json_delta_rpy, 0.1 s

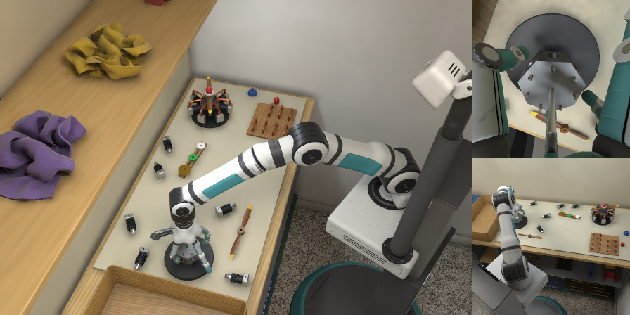R 500 511 84, -1 0 -100, 11 -99 0, 98, tips 0 -57 147, 113 -37 129, 33 46 147, -33 46 147, -113 -37 129. Base. Camera -181 1075 1487, 43 -52 -74, -77 -64 0

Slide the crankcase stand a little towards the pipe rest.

{"arm": {"grip": 0.61, "thumb": {"thumb_x": 0.0, "thumb_y": 1.6, "thumb_z": 0.0}, "middle": {"middle_x": -1.1, "middle_y": -1.7, "middle_z": 0.0}, "ring": {"ring_x": 0.6, "ring_y": -1.6, "ring_z": 0.0}}}
